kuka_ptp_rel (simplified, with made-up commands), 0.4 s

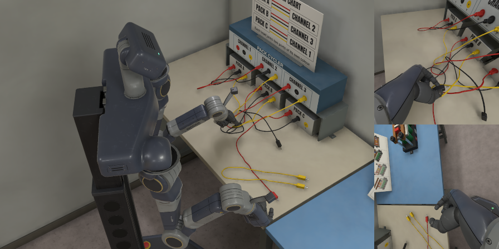R joints 28 10 -7 129 27 -110 100, 423 -211 1030, 52 73 -44, 18 -59 -78, 13, tips 15 27 124, 15 67 125, 6 43 74, -10 41 66, -22 39 60. L joints 53 -3 -57 123 -32 -100 118, 405 278 945, 62 -9 -78, 30 -89 34, 1, tips 17 -38 124, 16 -61 126, 6 -45 62, -10 -43 55, -22 -42 51. Torso joints 644. Base. Camera 138 -1082 2266, 3 73 -69, 99 -10 -6

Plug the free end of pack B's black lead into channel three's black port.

R: GRIP(13.3)
L: PTP_REL {A1 0.11, A2 -0.78, A3 0.40, A4 0.15, A5 -1.13, A6 0.24, A7 3.57}
L: GRIP(0.1)
